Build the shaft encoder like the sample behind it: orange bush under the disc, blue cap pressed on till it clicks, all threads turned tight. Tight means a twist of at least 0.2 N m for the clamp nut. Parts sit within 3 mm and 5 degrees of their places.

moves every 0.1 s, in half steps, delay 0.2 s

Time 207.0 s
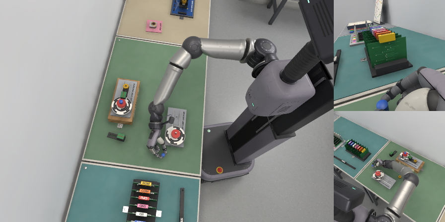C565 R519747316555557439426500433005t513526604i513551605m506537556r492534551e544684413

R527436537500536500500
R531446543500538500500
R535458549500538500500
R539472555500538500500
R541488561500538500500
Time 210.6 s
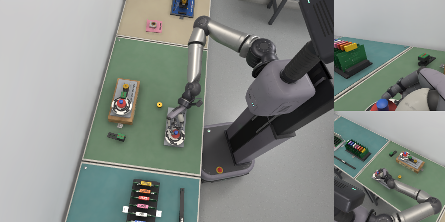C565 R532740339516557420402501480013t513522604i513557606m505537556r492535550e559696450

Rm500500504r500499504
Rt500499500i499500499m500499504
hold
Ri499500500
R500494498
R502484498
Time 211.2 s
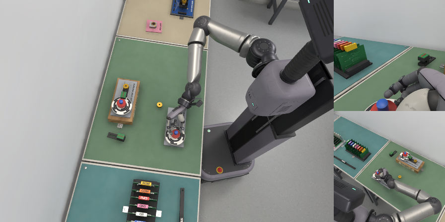C565 R532740339516557420402501480018t512518604i512561605m506536562r492534555e559696450

R502476498
R506472498
R510476500
R518484504
R524492506
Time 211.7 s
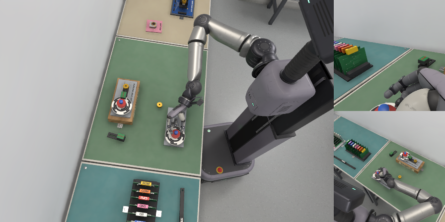C565 R533736339516557420402500481018t512518604i512561605m506536562r492534555e559694450

R526498506
R524504506
R518510502
R510516500
R504520498
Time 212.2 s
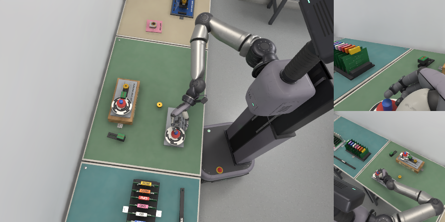C565 R537736340516557420402500481018t512518604i512561605m506536562r492534555e561694452

R500524498i500499500
R498530496
R498536494
R496540494
R496542494
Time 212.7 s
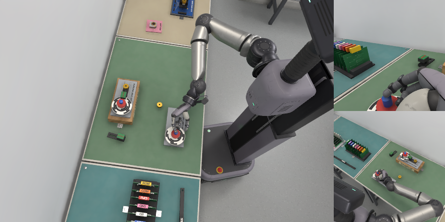C565 R537738341515556419402498480017t512518604i516560605m506536562r492534555e561696452

R498544492
R498540492i494501500
R500536492
R500528492i492502500
R502518494i492502501
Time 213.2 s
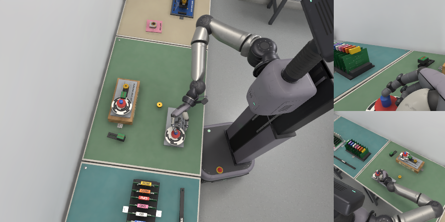C565 R536739341514556418402496480017t512518604i518559605m506536562r492534555e562698452

R504514496i492502501
Ri492502501
hold
Ri492502500
hold
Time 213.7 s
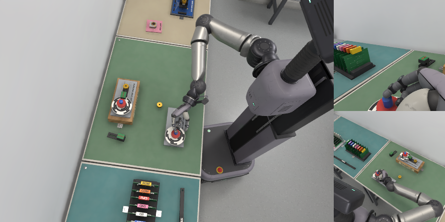C565 R537737340515556419402497480017t512518604i514560606m506536562r492534555e562696452

hold
Ri493501499
R498522498t500498500i493503499
R498514502t500491500i492511498e500500500
R496500504i492513498e502492504
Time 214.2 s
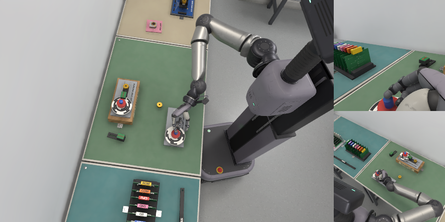C565 R537737340515556419402497480018t512518604i512561606m506536562r492534555e561696452

R494478510i492513498
R490452514i493513498
R496424512i497505499
R502410508i501496500
R504412504i502494501
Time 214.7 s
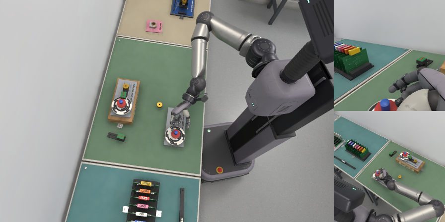C565 R536732342516557419402500480034t512510604i510576604m506536562r492534555e563691454

R502422500i502495501
R500440498
R500456498i501499500
R500472498
hold
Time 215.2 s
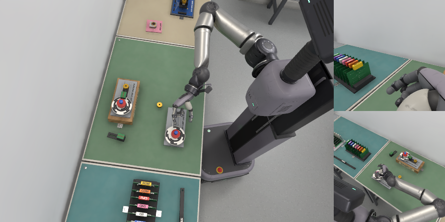C565 R536717343516557420402501481031t512509604i512570605m506536562r492534555e564681456

R502494498
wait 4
R500502498
hold
hold
hold
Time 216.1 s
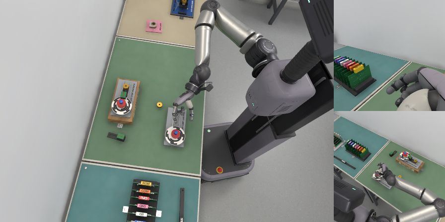C565 R536715343516557420402501480031t512509604i513570605m506536562r492534555e564680456

hold
B500502499
B501507496
B502516492
B504525488
B505534484
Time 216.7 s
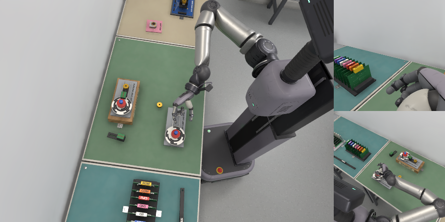C565 R536716342516557419402501481031t512509604i513570605m506536562r492534555e565680453

B506542480
B507549477
B508554474
B509559471
B510563469
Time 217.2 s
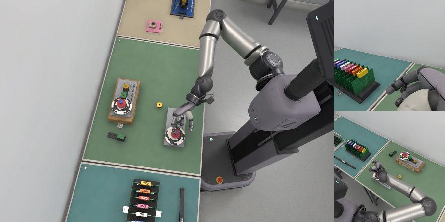C565 R535716327510557419401501488031t512509604i513570605m506536562r492534555e572680435

B511566467
B511568467
B511569467
B511568467
B511566467
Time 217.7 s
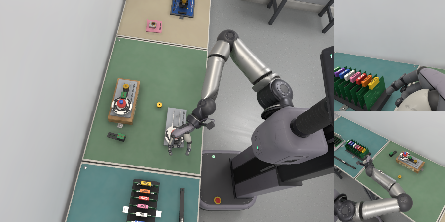C565 R530716304500557418400501500031t512509604i513570605m506536562r492534555e581680406

B510563469
B509558472
B508553474
B507547477
B506540480
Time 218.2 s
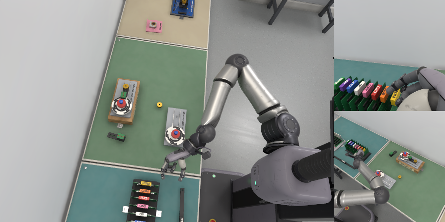C565 R523716282490557419401501512031t512509604i513570605m506536562r492534555e585680379

B505532484
B503524488
B502516493
hold
hold
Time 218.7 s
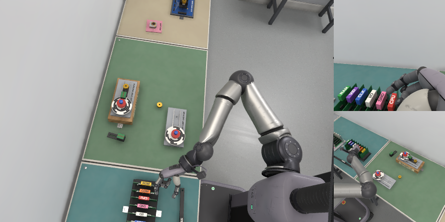C565 R518716271485557419402501518031t512509604i513570605m506536562r492534555e586680365

hold
hold
hold
hold
hold
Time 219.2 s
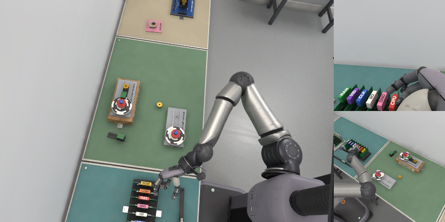C565 R518716271485557419402501519031t512509604i513570605m506536562r492534555e586680365

hold
R493498509502500499500
R483498523
R469498548506502500500
R456502570510502498500
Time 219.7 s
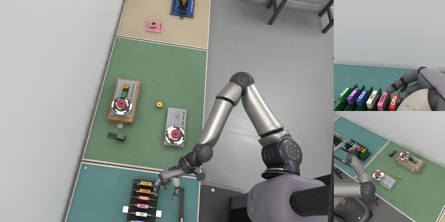C565 R518716272485558420402501518031t512509604i513570605m506536562r492534555e587679365

R444504590514502497500
R433508605516502496500
R426512616520504497500e511456496
R424516621523504498500
R424520621525504497500
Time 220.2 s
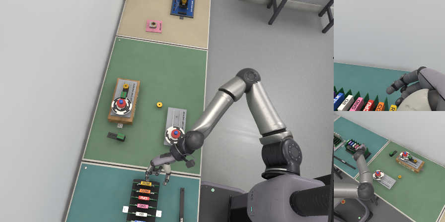C565 R508717287486564424402501519031t512509604i513570605m506536562r492534555e590672366

R424524621525504497500
R424528621524504495500
R426534620524504495500
R429544617524504495500
R431552612524504495500
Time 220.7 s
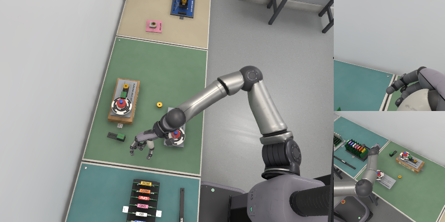C565 R492722312486575436403501523031t512509604i513570605m506536562r492534555e587671364

R436558601522502496500
R443562592518502497500
R453558578514502497500
R460552564512502498500
R471540547
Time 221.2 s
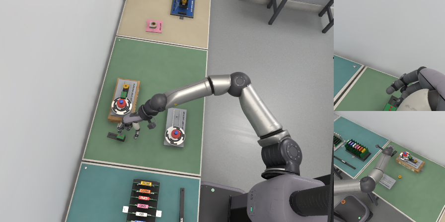C565 R479733334487584447403500524031t512509604i513570605m506536562r492534555e579679361

R480530531506502500500
R489518517
R495508508
hold
hold
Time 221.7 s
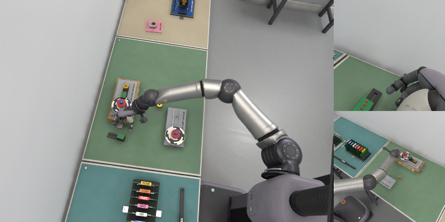C565 R474741342488586451403500525031t512509604i513570605m506536562r492534555e574684359

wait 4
R501496497
R501494497
hold
hold
hold
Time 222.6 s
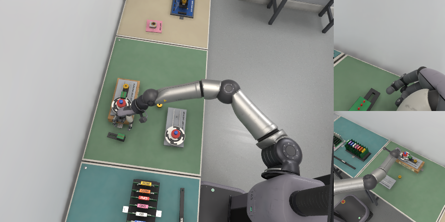C565 R474741343487587452403500525031t512509604i513570605m506536562r492534555e574684359

R501508491
R500518483
R499530475500502500500
R497536469
R497536469
R496534472
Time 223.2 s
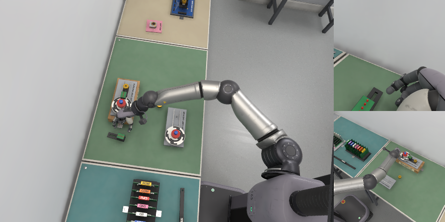C565 R474744341487587452403500526031t512509604i513570605m506536562r492534555e573685358

R498526477
R497520482
hold
hold
R500500496
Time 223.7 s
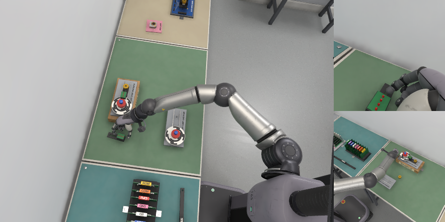C565 R473750336487586451404500526031t512509604i513570605m506536562r492534555e571687356

hold
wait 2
Rt500505500i500495500
hold
Rt500505500i500495500
Rt500504500i500495500
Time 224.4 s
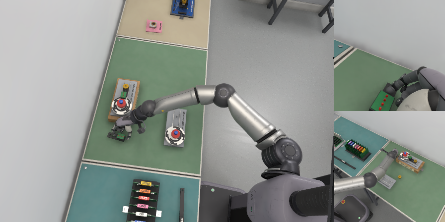C565 R472750335487587452404500526028t512511604i513567605m506536562r492534555e571687356

Rt500504500i500495500
Ri500495500
Rt500504500i500496500
Rt500504500i500496500
Rt500502500i500498500
